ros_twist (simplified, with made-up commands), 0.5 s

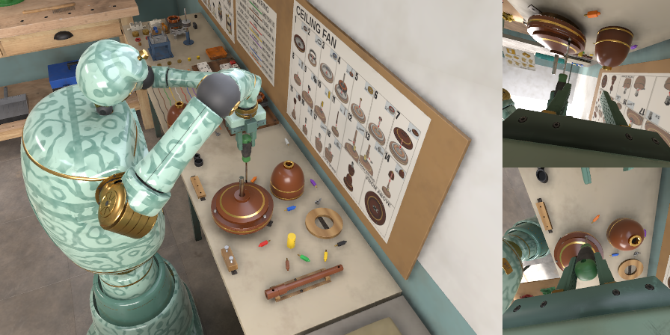R 446 44 232, -1 0 -100, 100 7 -1, 31. L 500 178 183, 10 -95 -30, 99 10 0, 55. Base. Camera 104 -901 1103, 25 67 -70, 93 -36 -1

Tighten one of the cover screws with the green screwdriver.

right_twist: {linear: {x: -0.003, y: 0.006, z: 0.007}, angular: {x: -0.04, y: 0.03, z: 1.56}}
right_gripper: {position: 0.021}
left_twist: {linear: {x: 0.000, y: 0.000, z: 0.000}, angular: {x: 0.00, y: 0.00, z: 0.00}}
left_gripper: {position: 0.055}
cmd_vel: {linear: {x: 0.000, y: 0.000}, angular: {z: 0.000}}
